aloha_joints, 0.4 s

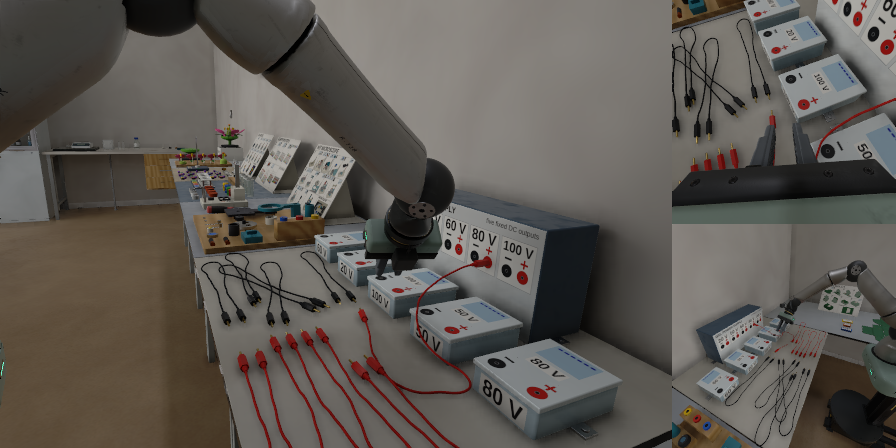R joints 26 46 18 85 40 47 77, 688 -17 127, 32 59 -74, 88 -48 -1, 22. Torso joints 502. Base. Camera 236 -508 375, 55 80 -25, 83 -56 3
[0.460, 0.809, 0.318, 1.479, 0.694, 0.816, 1.344, 0.20, 0.502, 0.000, 0.000, 0.000]

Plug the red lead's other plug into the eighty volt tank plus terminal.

[0.428, 0.967, 0.313, 1.289, 0.556, 1.016, 1.208, 0.20, 0.502, 0.000, 0.000, 0.000]
